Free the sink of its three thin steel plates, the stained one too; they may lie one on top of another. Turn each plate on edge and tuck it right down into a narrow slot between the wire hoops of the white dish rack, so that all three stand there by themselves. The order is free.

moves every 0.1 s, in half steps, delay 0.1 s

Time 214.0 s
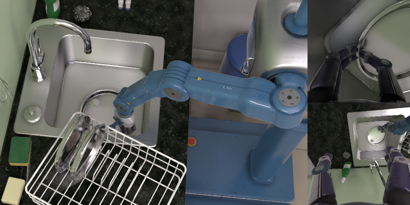C562 R508827529500600500491500400126t500425646i512574647m488574647e590740523 L512954461500600500429500570000t500508644i512493646m488493646e554825443

L502462506
L500456508
L498454510
L500460508
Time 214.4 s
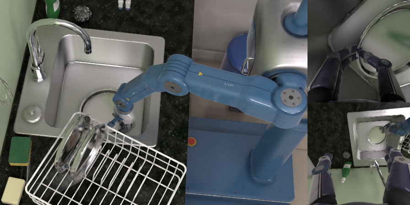C562 R508827529500600500491500400126t500425646i512574647m488574647e590740523 L511947462500600499429500570000t500508644i512494646m488494646e554817445

hold
L506492502
hold
hold
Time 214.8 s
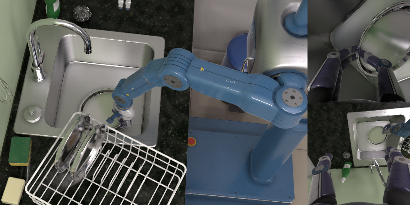C562 R508827529500600500491500400126t500425646i512574647m488574647e590740523 L510943463500600499429501570000t500508644i512494646m488494646e554815445

L500474506t500486494i500511495m500513494
L492452512502500500500t500479488i500517491m500519490
L486432514506500500500t500478488i500518491
L490424508510500500500t500478487m500519489
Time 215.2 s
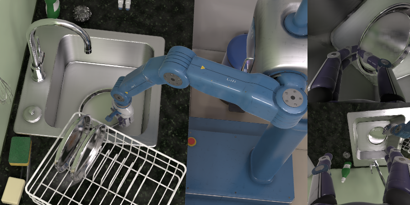C562 R508827529500600500491500400126t500425646i512574647m488574647e590740523 L508938464500600500428500570000t500508644i512495645m488495646e554809446

L494416496512500500500
L502410484514502498500m500518490
L511406474512506490500
L523406470508512482500
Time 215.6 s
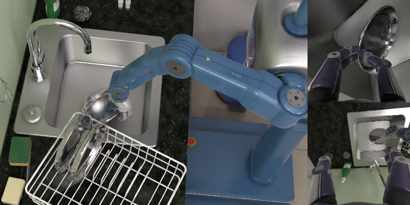C562 R508827529500600500491500400126t500425646i512574647m488574647e590740523 L507919461503600508429496571000t500509645i512495645m488495645e554792444

L533402461501522474500
L537400455497534470500
L533396449495544472500
L523394444496550480500
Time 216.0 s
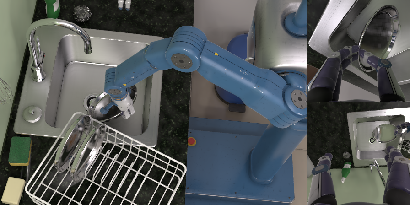C562 R508827529500600500491500400126t500425646i512574647m488574647e590740523 L512901454520598506443507582000t500509645i512495645m488495645e556778440

L513396444498554488500
L507400444498556494500
L499408450496556498500
L493412454496558504500
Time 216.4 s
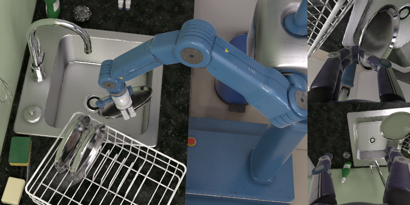C562 R508827529500600500491500400126t500425646i512574647m488574647e590740523 L514881442526596495478512597000t500509645i512495645m488495645e562765437

L487420460496556508500
L483424462496556512500
L481430468496554514500
L481436472496554516500
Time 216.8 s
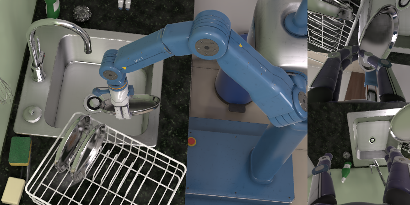C562 R508827529500600500491500400126t500425646i512574647m488574647e590740523 L510865433515597483516514598000t500509645i512495645m488495645e570754436

L480440476496554518500
L478442480498554520500t500476486m500517492
L478446484498552520500
L480448486496552520500
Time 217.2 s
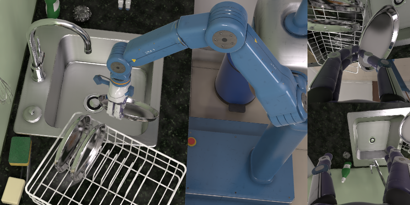C562 R508827529500600500491500400126t500425646i512574647m488574647e590740523 L504853428495598479549520585000t500509645i512495645m488495645e579746435

L480448486496552520500
L480450488496552522500
L478452490494552522500
L480454490494552522500
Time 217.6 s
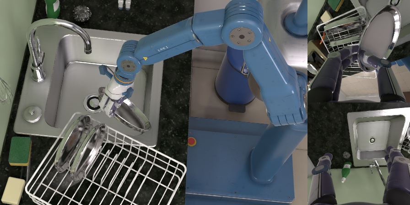C562 R508827529500600500491500400126t500425646i512574647m488574647e590740523 L498843425473595483573532561000t500509645i512495645m488495646e587739432

L482458492494550522500
L484460490492550524500
L486464490490550524500
L488468490490550524500
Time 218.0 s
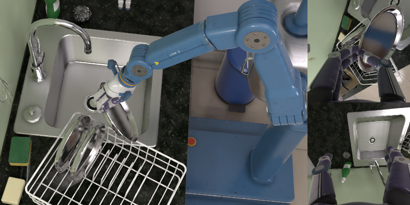C562 R508827529500600500491500400126t500425646i512574647m488574647e590740523 L493835424453588491583547530000t500508645i512495645m488495646e592734424

L492474490491548526500i500516492m500517490
L496480486489548526500
L502488480488548524500
L508494478487546528500
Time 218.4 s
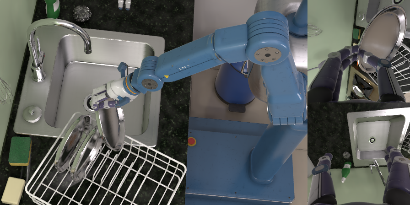C562 R508827529500600500491500400126t500425646i512574647m488574647e590740523 L490831422437578505578563497000t500508645i512495645m488496645e595732411

L514502478483544532500
L520506480479540532500
L526510481477540532500
L528512483477538534500
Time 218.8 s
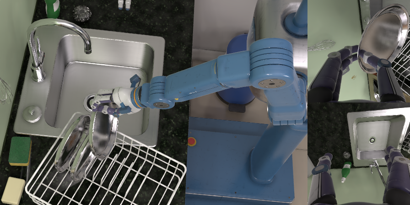C562 R508827529500600500491500400126t500425646i512574647m488574647e590740523 L491831420425564517557576467000t500508645i512495645m488496645e595735393

L530518481475534539500
L532520481473530541500
L532522481471526539500
L532524481471522535500
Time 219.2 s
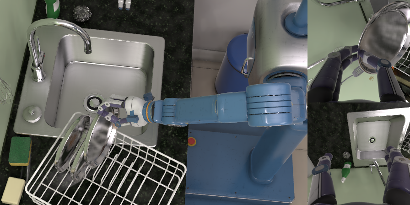C562 R508827528500600500491500400126t500425646i512574647m488574647e590740523 L496835418415546526525578443000t500508645i512495646m488496645e592747371

L530524483473514531500
L530526483477510526500
L526528485480508520500
L522528486486504514500
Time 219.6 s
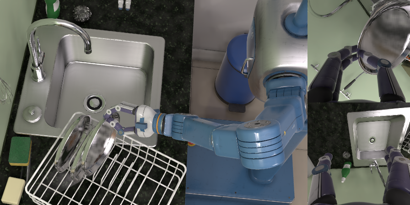C562 R508827529500600500491500400126t500425646i512574647m488574647e590740523 L500841416410533528503570428000t500508644i512494646m488496645e589760358

L514516488492502508500t500477486i500518491m500516492
L510504490
hold
hold
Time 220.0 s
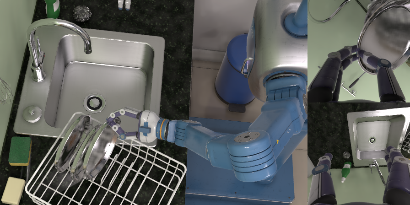C562 R508827529500600500491500400126t500425646i512574647m488574647e590740523 L501844416409530529498566425000t500508644i512494646m488496646e587763358

hold
hold
L508496488
L510494488
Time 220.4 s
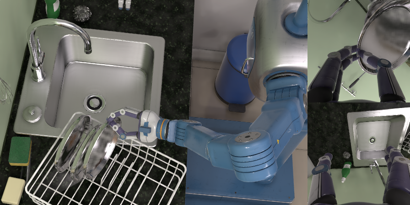C562 R508827529500600500491500400126t500425646i512574647m488574647e590740523 L501844416409530529498566425000t500508644i512494646m488496646e587763357

L510494488
hold
hold
hold
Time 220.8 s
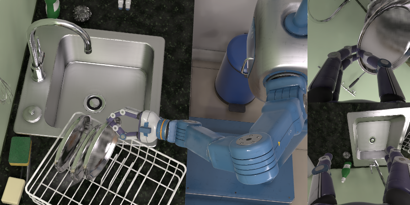C562 R509827529500600500491500400126t500425646i512574647m488574647e590740523 L501844416409530529498567425000t500508644i512494646m488496646e588763356

L508512488
L510526486498498502500
L514534484500498504500
L520534482502498508500
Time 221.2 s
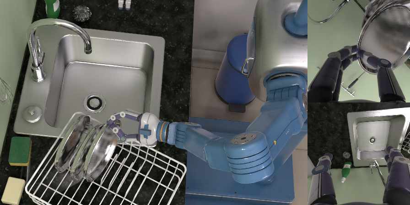C562 R508827529500600500491500400126t500425646i512574647m488574647e590740523 L502849415408529528498566425000t500507644i512494646m488496646e584766357

L528534479506498512500
L534532477506500514500
L530536479506500512500
L524542484504500510500
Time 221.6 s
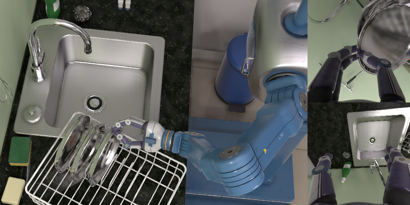C562 R509827528500600500491500400126t500425646i512574647m488574647e590740523 L506856412406519529493570429000t500507644i512494646m488496646e581777353

L516540492502500506500
L508532496
L504526496498500500500
L504522496
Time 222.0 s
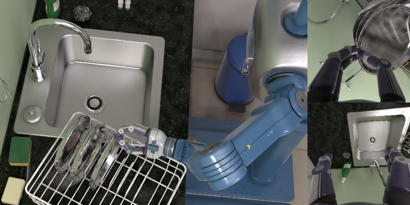C562 R508827529500600500491500400126t500425646i512574647m488574647e590740523 L507864412406516529490570430000t500507644i512494646m488496646e571781360

hold
L506502494i500519490
hold
hold
Lt500483491i500515493m500512494
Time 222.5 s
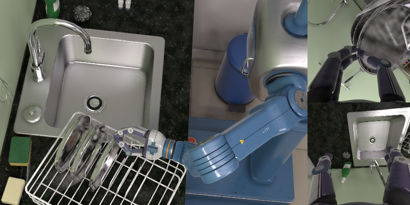C562 R508827529500600500491500400126t500425646i512574647m488574647e590740523 L506866412406517529491570429000t500508644i512494646m488496646e568781363

Lt500494497i500505498m500504498
L508498494t500501500i500499500m500499500
Lt500503500i500497500m500497500
Lt500504500i500495500m500495500
Lt500518500i500483500m500480500
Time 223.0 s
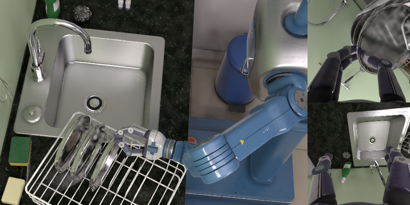C562 R508827529500600500491500400126t500425646i512574647m488574647e590740523 L507865412406516529490570429001t500511645i512492646m488494646e569781363

Lt500531500i500473500m500473501
Li500475500m500475501
Lt500517500i500480500m500480500
hold
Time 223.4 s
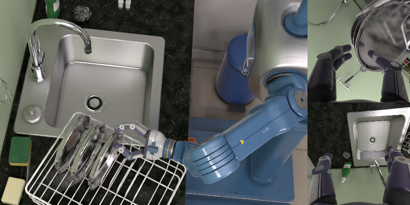C562 R508827529500600500491500400126t500425646i512574647m488574647e590740523 L507866412406516529491570429057t500540645i512465647m488467647e569781363

hold
Lm500497500
L508498494
L522496488
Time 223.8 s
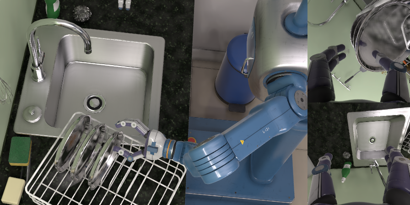C562 R508827529500600500491500400126t500425646i512574647m488574647e590740523 L507865412406516529490570429065t500541645i512460647m488460647e569781362

L538490481500500500500
L546484479502500504500
L548480479504500510500
L542472479504500516500
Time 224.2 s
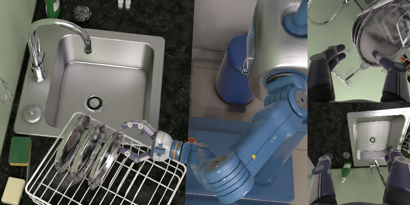C562 R509827528500600500491500400126t500425646i512574647m488574647e590740523 L514863410405513529488571430065t500541645i512460647m488460647e581788349

L534468483504500518500
L526470485506500518500
L524476488504500514500
L518484488502500508500
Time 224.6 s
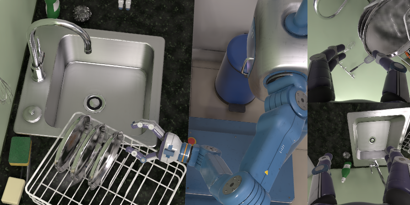C562 R508827529500600500491500400126t500425646i512574647m488574647e590740523 L518857409404500528480571433065t500541645i512460647m488460647e589794342

hold
hold
hold
hold
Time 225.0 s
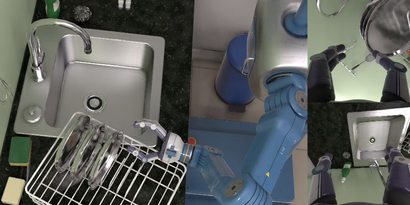C562 R509827529500600500491500400126t500425646i512574647m488574647e590740523 L519857409404499529479571433065t500541645i512460647m488460647e589795342

hold
hold
hold
hold
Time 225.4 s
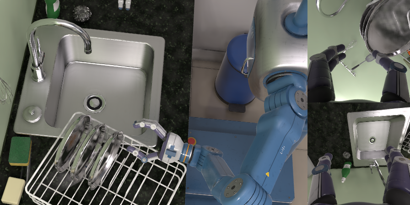C562 R509827529500600500491500400126t500425646i512574647m488574647e590740523 L519857409404499529479571433065t500541645i512460647m488460647e589795342

hold
hold
hold
hold
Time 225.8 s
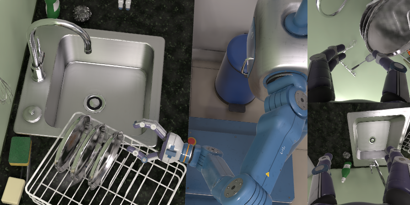C562 R509827529500600500491500400126t500425646i512574647m488574647e590740523 L519857409404499529479571433065t500541645i512460647m488460647e589795342

done
